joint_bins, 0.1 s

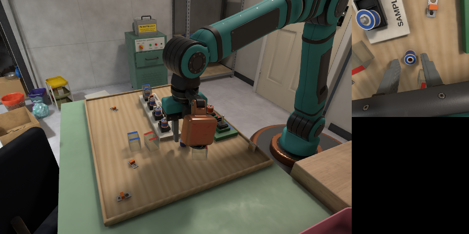R joints -27 17 86 0 77 -75, 740 347 887, 0 0 -100, -98 -22 0, 36. Camera 816 833 1263, -9 -84 -54, -99 11 0

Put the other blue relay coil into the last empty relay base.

128 128 129 128 126 128 83
